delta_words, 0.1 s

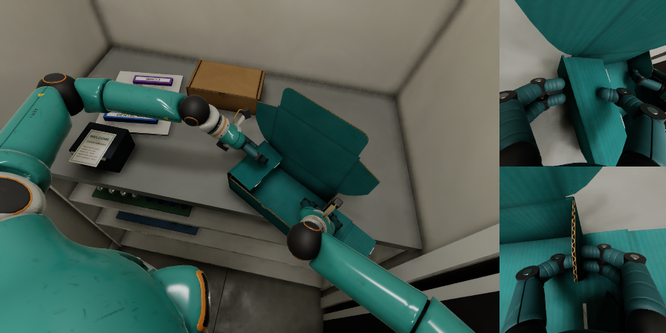R 250 650 289, 45 69 57, 73 7 -68, 0, tips 0 -10 129, 12 5 130, -12 5 131. L 72 604 440, 73 68 -2, 40 -45 -80, 44, tips 0 30 129, 12 -31 131, -12 -31 131. Base. Camera 667, 6 83 55, 100 -7 0

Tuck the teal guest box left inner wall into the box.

R down 2 tipaway 0t500516488i500487492m500485489 L left 1 down 2 near 7 tipaway 1 ccw 1 tipleft 1 close 1t500499501i500500500m500500500 B500500500
